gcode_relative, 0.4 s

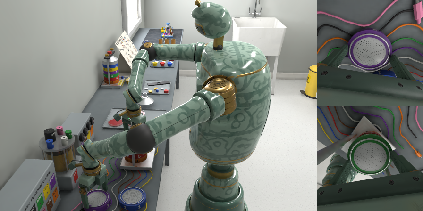R 402 16 129, 0 1 -100, 82 -57 -1, 96. L 510 313 37, -2 2 -100, -39 -92 -1, 105. Base. Camera 153 1244 920, 10 -89 -45, -99 -11 -1

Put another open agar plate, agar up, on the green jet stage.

T1 G91 G1 X-0.2 Y-0.5 Z-4.2 A0.0 B0.0 C0.0 S87.8
T2 G91 G1 X0.5 Y0.2 Z5.2 A0.0 B0.0 C0.0 S88.2
